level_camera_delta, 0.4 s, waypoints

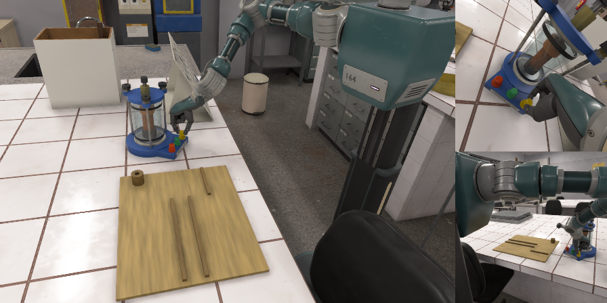R -140 589 1019, -1 100 1, -99 -1 17, 4, tips 15 34 124, 16 61 125, 7 45 63, -10 42 56, -22 42 51. Base. Camera 644, 2 55 84, 100 -4 0

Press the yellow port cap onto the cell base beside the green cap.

R500505500500500500496t502518493i503483494m500500500r500500500l500500500 B500500500
